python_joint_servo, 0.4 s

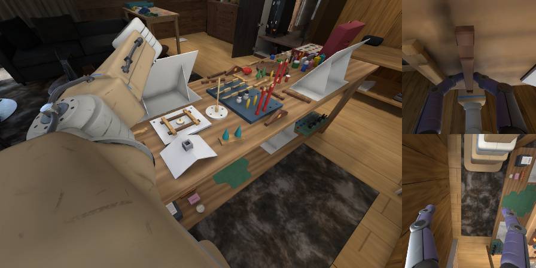R joints 147 16 -120 99 -70 50 78, 367 -177 304, 0 0 -100, 0 100 0, 126, tips 0 -74 146, 0 74 147. L joints 107 50 112 123 60 21 -83, 27 434 24, -4 -50 -86, 100 -8 0, 12, tips 0 14 145, 0 -15 146. Torso joints 440. Base. Head 55 45. Camera 72 69 537, 40 58 -71, 82 -57 0
right.servo_j([2.572, 0.273, -2.095, 1.724, -1.229, 0.874, 1.354])
right.gripper.move(0.126)
right.move_thumb(0.000, -0.074, 0.146)
right.move_index(0.000, 0.074, 0.147)
left.servo_j([1.870, 0.875, 1.956, 2.155, 1.045, 0.359, -1.453])
left.gripper.move(0.012)
left.move_thumb(0.000, 0.014, 0.145)
left.move_index(0.000, -0.015, 0.146)
torso.move(0.440)
base.move(0.000, 0.000, 0.000)
head.move(0.961, 0.786)

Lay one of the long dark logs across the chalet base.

right.servo_j([2.573, 0.273, -2.095, 1.723, -1.230, 0.875, 1.354])
left.servo_j([2.091, 0.718, 1.640, 2.193, 1.202, 0.497, -1.139])
left.gripper.move(0.000)
left.move_thumb(0.000, -0.002, 0.137)
left.move_index(0.000, 0.011, 0.134)
